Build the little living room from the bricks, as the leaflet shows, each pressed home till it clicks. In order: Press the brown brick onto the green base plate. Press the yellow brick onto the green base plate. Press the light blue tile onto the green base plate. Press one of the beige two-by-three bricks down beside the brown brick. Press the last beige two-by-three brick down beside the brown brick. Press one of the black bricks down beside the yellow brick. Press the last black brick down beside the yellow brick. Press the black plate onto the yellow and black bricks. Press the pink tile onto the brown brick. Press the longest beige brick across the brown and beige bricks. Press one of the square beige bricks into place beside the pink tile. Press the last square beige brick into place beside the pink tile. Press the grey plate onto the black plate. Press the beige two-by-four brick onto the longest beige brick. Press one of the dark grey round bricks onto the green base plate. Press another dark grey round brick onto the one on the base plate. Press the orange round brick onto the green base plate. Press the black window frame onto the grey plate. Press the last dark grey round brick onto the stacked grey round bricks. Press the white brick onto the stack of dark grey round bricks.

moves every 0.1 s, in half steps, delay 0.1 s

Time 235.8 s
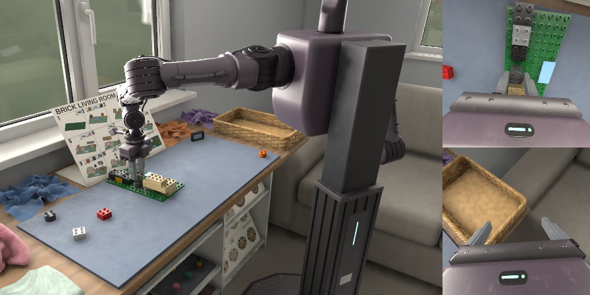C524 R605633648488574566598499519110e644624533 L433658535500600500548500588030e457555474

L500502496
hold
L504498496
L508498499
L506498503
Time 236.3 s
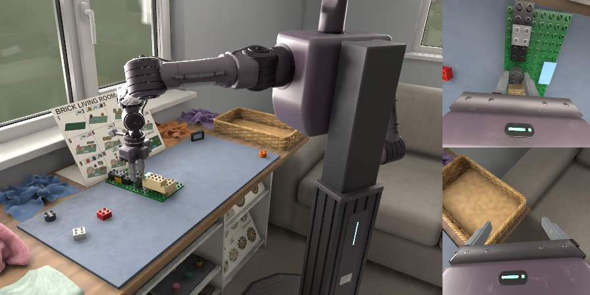C524 R605633648488574566598499519110e644624533 L433658535500600500548500588030e457555474

L501498506
L498498504
L496500500
L500500496
L504504496
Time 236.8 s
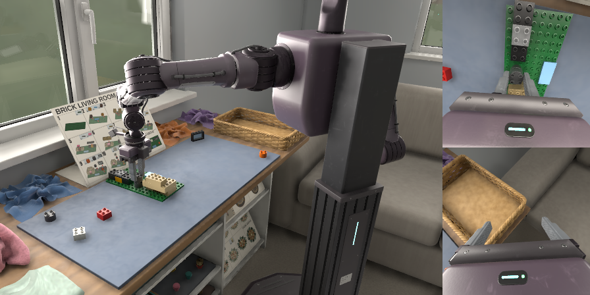C524 R605634648488574566598499519110e644624533 L433658536501600500548500588030e457555475

L504512496
L504518496
L504516496500500500500
hold
hold
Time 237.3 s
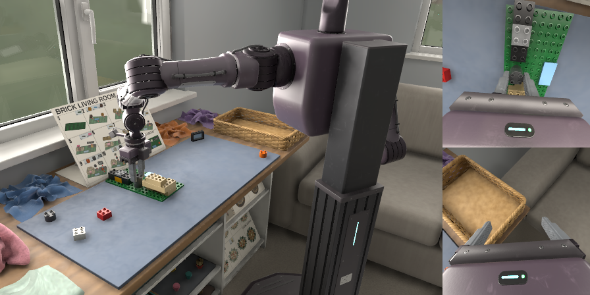C524 R606634648488574566598499519110e644624533 L433659536499600501548500588030e457555475

L502504496500500500515
L502498498500500500508
L502496498
hold
hold
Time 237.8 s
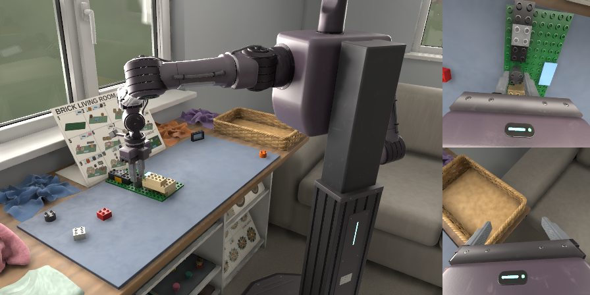C524 R605634648488574566598499519110e644624533 L432659535500600500548500588034e457555474

hold
hold
hold
L502492500
L502484500
L502472500
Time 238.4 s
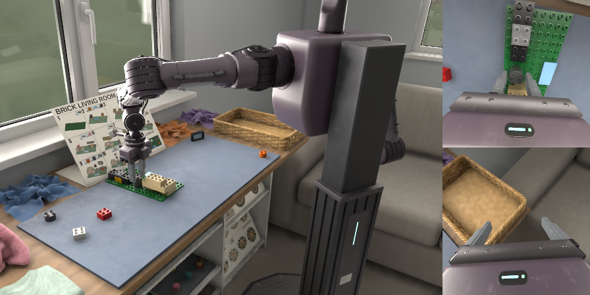C524 R605633648488574566598499519110e644624533 L433658536500600501548500588038e457555474

L506462501498500500510
L519462512498498500500
L533468529500496500500
L558480550500492500500
L580492568500490500500
